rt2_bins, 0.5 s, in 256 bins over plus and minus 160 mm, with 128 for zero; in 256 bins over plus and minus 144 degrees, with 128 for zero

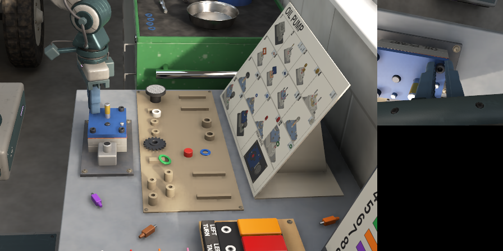R 379 -118 64, 0 0 -100, -26 97 0, 12. Base. Camera 431 -1311 766, 12 84 -53, 99 -11 5

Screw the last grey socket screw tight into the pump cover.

0 128 128 128 128 128 125 204 128 128 128
